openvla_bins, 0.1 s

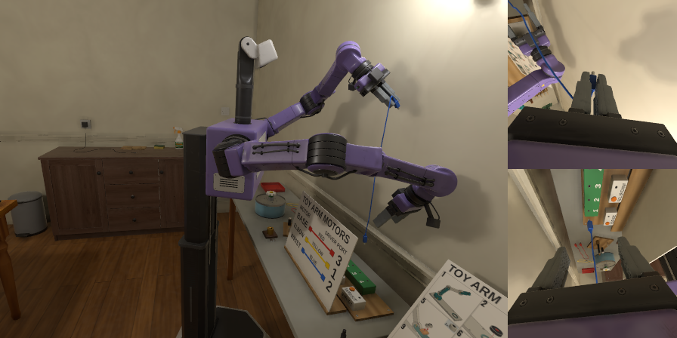R 433 166 881, -29 65 70, -89 7 -44, 74. L 448 -219 878, 65 75 -12, 76 -65 3, 11. Base. Camera 1442, 6 -96 -28

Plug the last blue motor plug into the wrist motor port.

125 138 133 127 140 130 169 128 128 128 128 128 128 0 128 128 128
